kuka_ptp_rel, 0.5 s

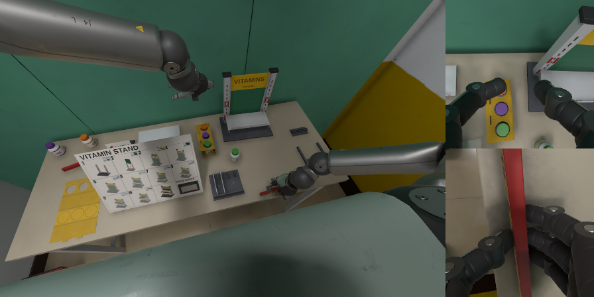R joints 48 72 -102 119 -35 -40 115, 321 -337 19, 18 -1 -98, 98 6 18, 5, tips 0 -12 143, 23 11 146, 0 11 146, -23 11 146. L joints 116 7 -120 98 -48 -22 -96, 664 -53 372, 68 -19 -70, -15 -98 12, 25, tips 0 22 145, 23 -102 129, 0 -20 147, -23 -102 129. Torso joints 923. Base. Camera 123 -18 786, 52 -12 -84, -23 -97 0

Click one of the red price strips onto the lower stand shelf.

R: PTP_REL {A1 2.21, A2 2.81, A3 2.13, A4 4.86, A5 -6.11, A6 -0.17, A7 3.93}
R: GRIP(0.0)
R: SET_thumb({thumb_x 0.0, thumb_y 0.0, thumb_z 1.2})
